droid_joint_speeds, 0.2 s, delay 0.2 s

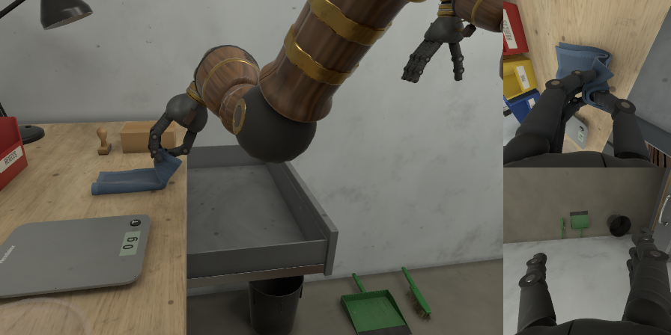R joints 53 0 62 0 -114 -90, 699 -237 454, 0 0 -100, 0 100 0, 126, tips 0 -75 145, 23 74 147, 0 74 147, -23 74 147. L joints 26 15 72 -23 -96 82, 588 500 306, -2 59 -81, 2 -81 -59, 1, tips 0 10 146, 23 3 144, 0 -9 148, -23 0 144. Torso joints 916. Camera -113 424 585, 89 -17 -42, -18 -98 2

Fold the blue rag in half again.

[0.00, 0.00, 0.00, 0.00, 0.00, 0.00, 0.00, 0.000, 0.000, 0.000, 0.000, 0.000, 0.000, 0.000, 0.000, 0.000, 0.000, 0.000, 0.000, 0.18, 0.47, -0.42, 1.04, 0.13, -0.19, 1.00, 0.000, 0.000, 0.000, 0.000, 0.000, 0.000, 0.000, 0.000, 0.000, 0.000, 0.000, 0.000, 0.000]
